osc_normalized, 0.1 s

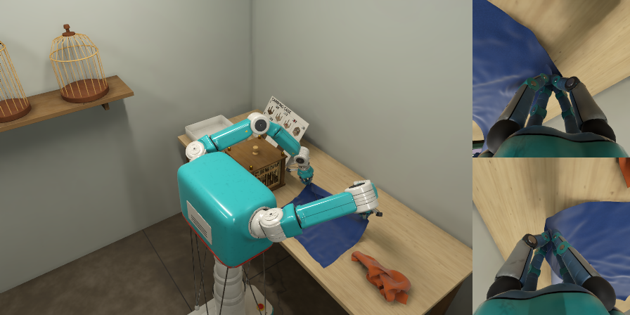R 579 -298 136, 32 0 -95, -64 74 -21, 0, tips 0 -7 125, 8 0 128, 0 4 124, -10 0 126. L 577 63 98, 31 -2 -95, 6 100 -1, 0, tips 0 6 124, 5 0 124, 0 -4 127, -9 0 125. Base. Camera -576 -939 1353, 46 67 -59, 81 -58 -2

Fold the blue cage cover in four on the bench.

[0.010, 0.002, -0.010, 0.001, -0.006, 0.000, 1.00, 0.000, 0.000, 0.000, 0.000, 0.000, 0.000, 0.000, 0.000, 0.000, 0.000, 0.000, 0.000, 0.010, -0.001, -0.010, 0.000, 0.000, 0.000, 1.00, 0.000, 0.000, 0.000, 0.000, 0.000, 0.000, 0.000, 0.000, 0.000, 0.000, 0.000, 0.000, 0.000, 0.000, 0.000]
